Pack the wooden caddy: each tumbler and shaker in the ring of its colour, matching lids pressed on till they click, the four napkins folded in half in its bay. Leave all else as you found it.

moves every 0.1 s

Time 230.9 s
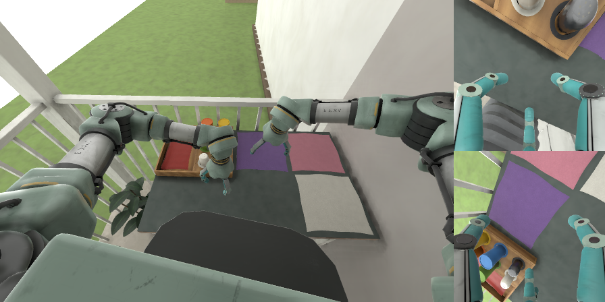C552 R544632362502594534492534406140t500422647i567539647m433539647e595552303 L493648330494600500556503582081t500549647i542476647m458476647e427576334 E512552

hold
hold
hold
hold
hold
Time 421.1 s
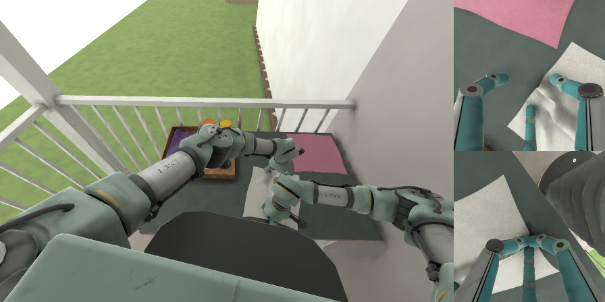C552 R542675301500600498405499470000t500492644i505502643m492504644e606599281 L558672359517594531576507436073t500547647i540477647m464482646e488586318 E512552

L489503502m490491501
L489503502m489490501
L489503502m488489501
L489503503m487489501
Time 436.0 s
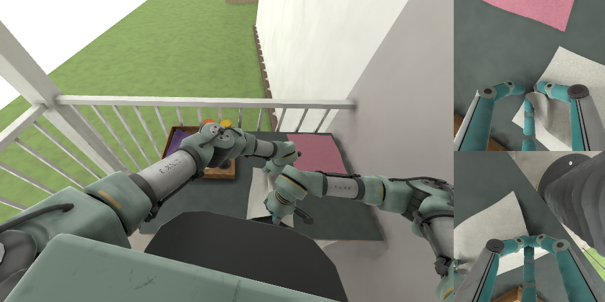C552 R542662301500600498405499470000t500492644i505502643m492504644e608593283 L553674358509594533575515436021t500523643i514492641m486492642e488586318 E512552

L499500497t500495500i496503500m505503500
L499500497t500494499i495503498m505503498
L499500497t500498501i499501501m501501501
Lt500502502i504498503m496498503
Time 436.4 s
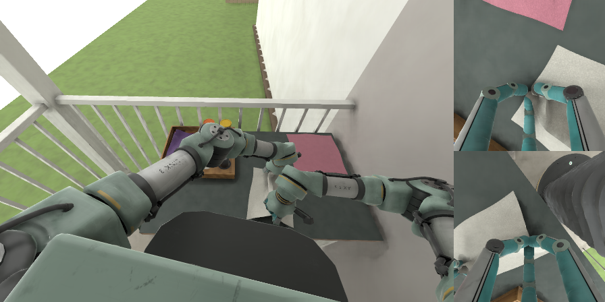C552 R542662301500600498405499470000t500492644i505502643m492504644e608593283 L552674357509594533575515436012t500518643i511494641m489494642e488586318 E512552

L499500498t500502502i503498503m496498503
L499500498t500500501i501499502m499499502
L499501497m501501500
L498501497t500498500i498501500m503501500
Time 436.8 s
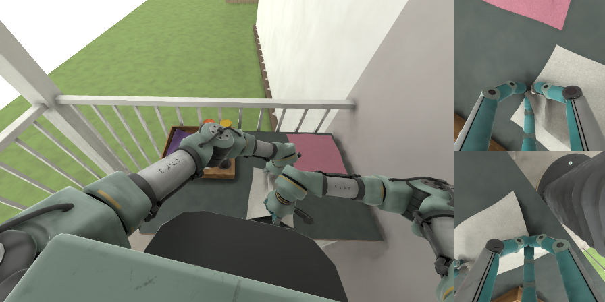C552 R542662301500600498405499470000t500492644i505502643m492504644e608593283 L553674357509594534575515436016t500518645i513492644m487493644e488586319 E512552

L498501497t500498500i497502499m503502499
L498501497t500497500i496502499m504502499
Lt500496499i495503498m505503498
L498501497t500495498i494504497m506504497
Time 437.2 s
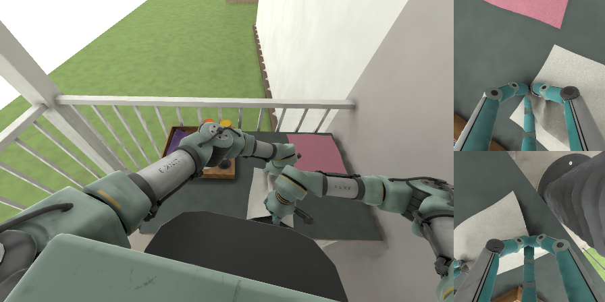C552 R542662301500600498405499470000t500492644i505502643m492504644e608593284 L552675356509594533575515436007t500515644i509495643m492495643e488586319 E512552

Lt500494498i493504497m506504497
L499501497t500497499i497502499m503502499
Lt500500501i500499501m500499501
L499500497i500500501m500500501
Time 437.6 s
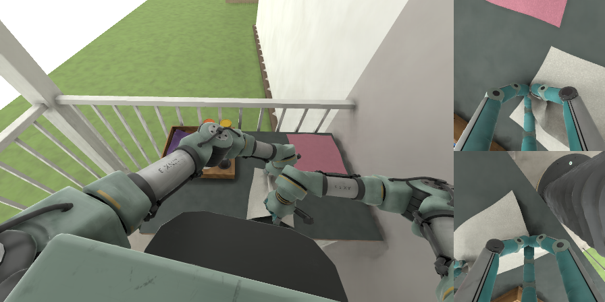C552 R542662301500600498405499470000t500492644i505502643m492504644e608593283 L552675356509594534575515436004t500512644i508496643m493496643e487586319 E512552

L499501497t500499500i498501500m502501500
Lt500497499i496502498m504503498
L499501498t500496499i494503497m506504497
Lt500495498i492504496m507504496
Lt500493498i491505495m509505495
Lt500492497i489506494m510506494
hold
Lt500492496m511507493
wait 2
L498500499
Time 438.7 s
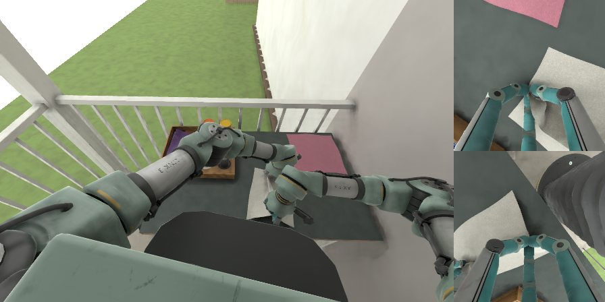C552 R542662301500600498405499470000t500492644i505502643m492504644e608593284 L552675355509594533575515436002t500510644i507496644m493496644e487586319 E512552

L498498499
L498494500
L499490500
L499485500t500496498i493504496m506504496
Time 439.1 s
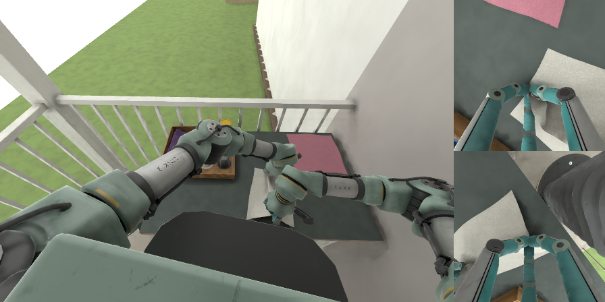C552 R542662301500600498405499470000t500492644i505502643m492504644e608593283 L552673355509594533575515436002t500511644i507496644m493496644e487584320 E512552

L499482500t500499500i497502499m502502499
L499479501
L499480500m503502499
L500481500t500497499
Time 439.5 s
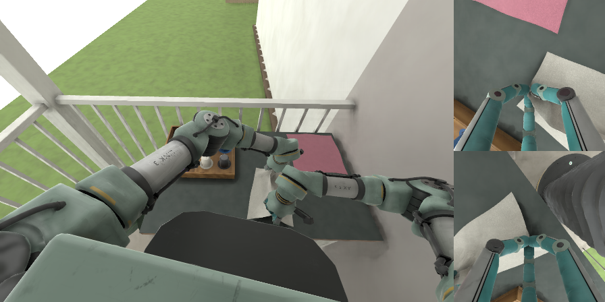C552 R542662301500600498405499470000t500492644i505502643m492504644e608593283 L552667356509594534575515436003t500512645i507496644m493496644e485579322 E512552

L500485499
L499489499i496502498
L498494499m504503498
L499497500
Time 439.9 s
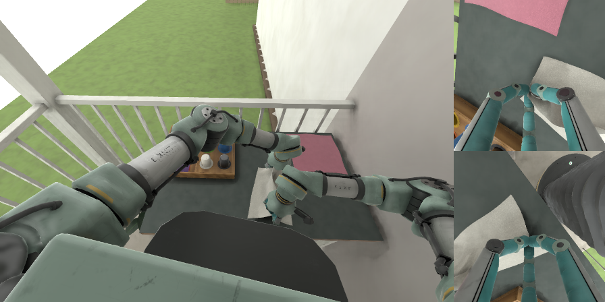C552 R542662301500600498405499470000t500492644i505502643m492504644e608593283 L552663356509594533575515436003t500512645i507496644m493495645e485576324 E512552

L499498500
hold
hold
hold
R499497499 L499497499
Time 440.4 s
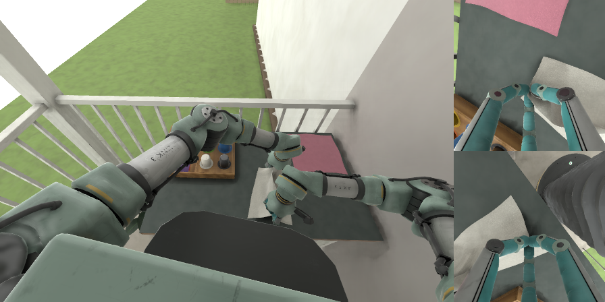C552 R542662301500600498405499470000t500492644i505502643m492504644e608593283 L552662356509594533575515436003t500512645i507496645m493496645e485576324 E512552

R499493499501499500500 L499494499
R499487499 L499487500501499500500
R499481500501499500500 L498481500
R498473501501499501500 L498473501
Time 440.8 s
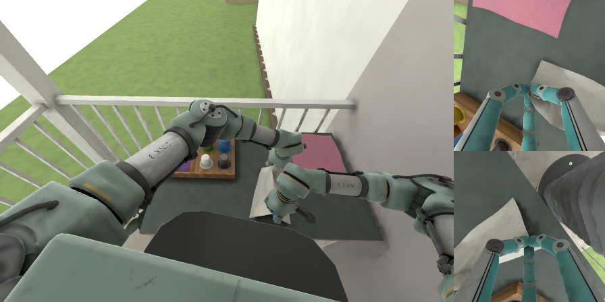C552 R542657301500600499405499469000t500492644i505502643m492504644e609591284 L552657356509594534576516437003t500512645i507496645m493496645e484573325 E512552

R497467503502499501500 L496467503501499500500
R495463504502499501500 L495463504
R494461506502499501500 L494462506501499500500
R493461508502499501500 L493461508501498500500e490475507
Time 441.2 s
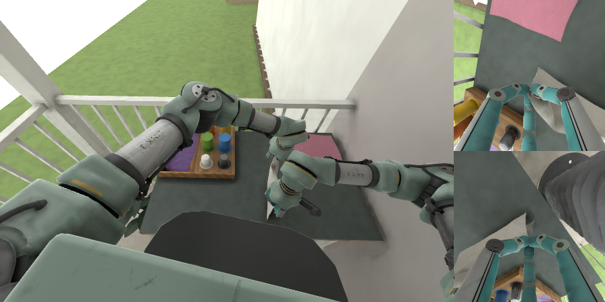C552 R540644303498600501405499468000t500492644i505502643m492504644e610584287 L550645358509593535576517438003t500512645i507496645m493496645e481564328 E512552

R492461510502498501500 L491462510
R491463513502498501500 L489464513501498500500
R490465516502497501500 L486466516501497500500
R489468518501497501500 L484468519
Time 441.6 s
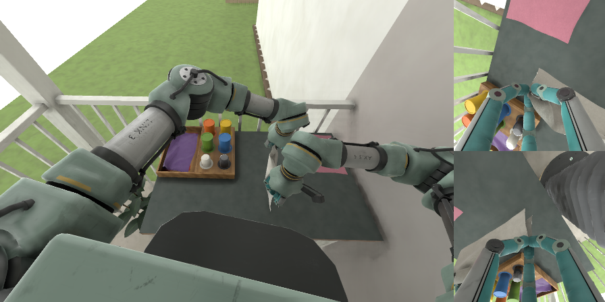C552 R537632308497600504406498465000t500492644i505502643m492504644e608576292 L546633363508593537578517440003t500512645i507496645m493496645e477556330 E512552

R488470520501497501500 L482469521501497500500
R487472522501497501500 L481472523501497500500
R486474523502497501500 L480474524501497500500
R485477525502497501500 L479477526501497500500
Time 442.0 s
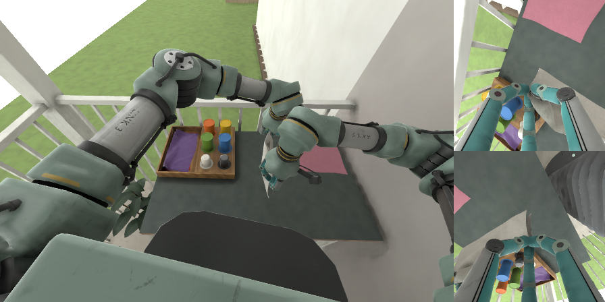C552 R533622316495600505408498461000t500492644i505502643m492504644e604569296 L540623371506592538580518443003t500512645i507496645m493496645e472549332 E512552

R484480526502497501500 L478480527501497499500
R483484528501497501500 L476484528501497499500
R481487529502497501500 L475487529502497499500
R480490529502497501500 L474490529502497498500
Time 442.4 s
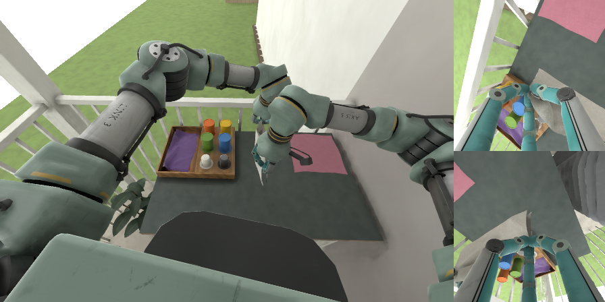C552 R527617326494600506409497458000t500492644i505502643m492504644e598565301 L532618381506592539582518446003t500512645i507496645m493496645e466546333 E512552

R479492529502497501500 L474492530
R478493529 L473493530501498498500
R477494529502498501500 L473494530501498498500
R477495529502498501500 L473495529501498498500
